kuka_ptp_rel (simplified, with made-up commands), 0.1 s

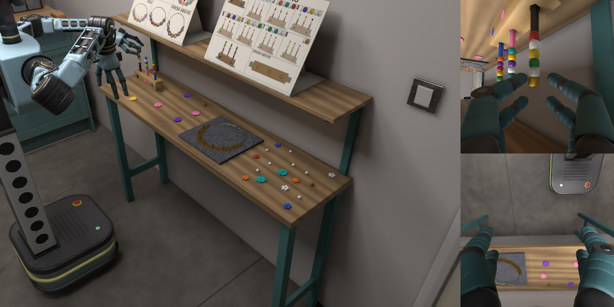R joints 64 111 -27 135 125 -108 -54, 251 -350 1072, 0 0 -100, 0 100 0, 112, tips 19 -66 131, 19 66 131, -19 66 131, -19 -66 131. L joints 82 55 -86 86 -64 31 54, 650 167 970, 57 -66 -50, 76 65 1, 25, tips 19 21 131, 19 -21 131, -19 -21 131, -19 21 131. Torso joints 632. Base. Camera -286 -1594 1706, 54 61 -58, 75 -66 1

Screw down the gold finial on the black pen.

R: PTP_REL {A1 -0.09, A2 -0.12, A3 0.10, A4 -0.03, A5 -0.03, A6 -0.05, A7 0.10}
L: PTP_REL {A1 1.24, A2 0.05, A3 -1.49, A4 2.55, A5 -15.19, A6 0.49, A7 17.36}
L: GRIP(25.4)
